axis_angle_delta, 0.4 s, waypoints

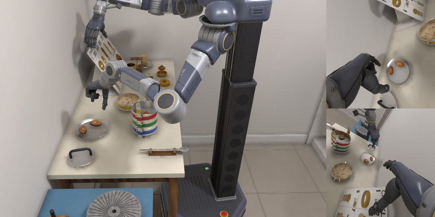R 525 -318 321, 0 1 -100, 42 91 0, 96, tips 13 -27 114, 21 121 114, 4 122 116, -13 122 113, -28 116 93. L 541 41 179, 19 7 -98, -62 78 -6, 44, tips 15 -6 124, 15 -87 126, 6 -44 74, -10 -40 66, -22 -39 60. Base. Camera 409 1163 883, -12 -82 -56, -99 14 -1

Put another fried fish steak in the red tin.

right position: 0.0 0.0 0.0; thumb: 0.1 -0.1 -0.1; index: 0.0 0.0 0.0; middle: 0.0 0.0 0.0; little: 0.0 0.1 -0.2
left position: 7.4 -3.5 -8.0; rotation: 0.22 -0.34 -0.92 27.8; gripper: 4.4; thumb: 0.0 0.0 0.0; index: 0.0 0.0 0.0; middle: 0.0 0.1 0.0; ring: 0.0 0.0 0.0; little: 0.0 0.0 0.0
base: 0.0 0.0 0.0
